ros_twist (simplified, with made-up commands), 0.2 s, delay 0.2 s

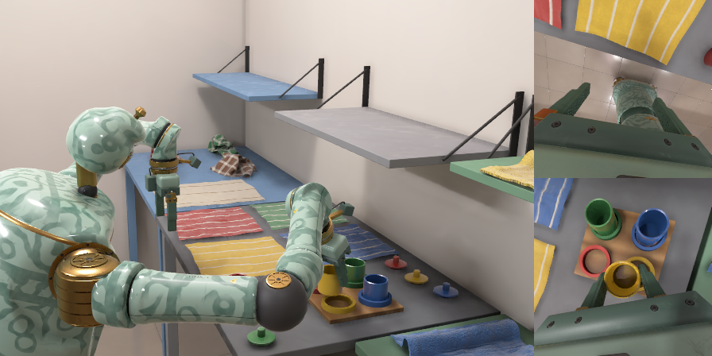R 680 -131 856, 40 21 -89, 43 -90 -2, 53. L 399 210 913, 0 0 -100, 0 -100 0, 110. Base. Camera 66 -1205 1408, 38 89 -26, 92 -39 1

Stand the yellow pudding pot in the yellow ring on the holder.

right_twist: {linear: {x: 0.009, y: -0.016, z: -0.010}, angular: {x: 0.00, y: 0.00, z: 0.00}}
right_gripper: {position: 0.049}
left_twist: {linear: {x: 0.000, y: 0.000, z: 0.000}, angular: {x: 0.00, y: 0.00, z: 0.00}}
left_gripper: {position: 0.110}
cmd_vel: {linear: {x: 0.000, y: 0.000}, angular: {z: 0.00}}
